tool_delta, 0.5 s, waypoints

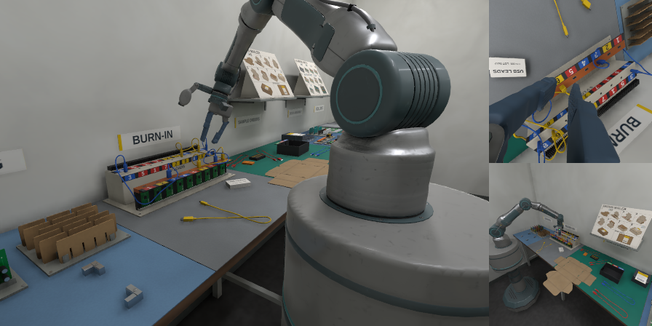R -147 178 978, -33 93 -18, -92 -36 -15, 25. Base. Camera 1177, 0 27 96, 100 0 0

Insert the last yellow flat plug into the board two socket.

R643496506446534561503 B500500500
